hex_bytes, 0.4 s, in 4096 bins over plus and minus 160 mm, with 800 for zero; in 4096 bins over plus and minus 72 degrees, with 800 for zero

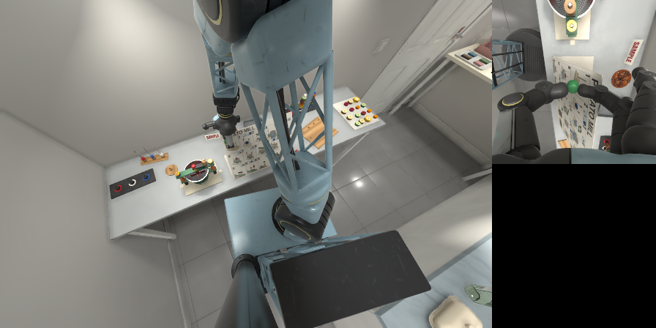R -101 684 480, -9 100 -3, -35 0 94, 14, tips 0 -21 158, 30 104 171, 0 16 160, -30 104 171. Base. Camera 983, 0 89 45, 100 0 0

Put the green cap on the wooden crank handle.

C7B79594780080B7C8FF4800800800800800800800800800800800800800800800
